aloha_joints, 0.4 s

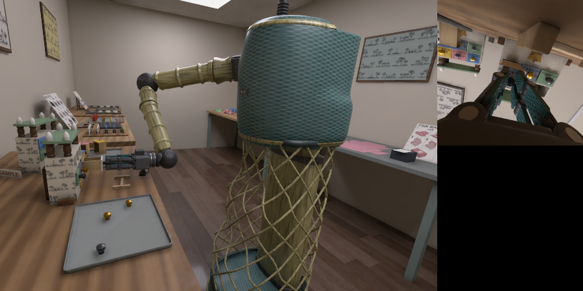R joints 79 37 45 117 -32 98 129, 701 -160 76, 100 -4 1, 4 100 0, 15. Torso joints 804. Base. Camera 719 800 394, -45 -86 -25, -89 45 6
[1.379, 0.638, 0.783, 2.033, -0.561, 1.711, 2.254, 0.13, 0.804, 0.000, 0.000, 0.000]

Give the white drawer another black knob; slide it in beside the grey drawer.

[1.390, 0.638, 0.783, 2.010, -0.559, 1.676, 2.263, 0.00, 0.804, 0.000, 0.000, 0.000]
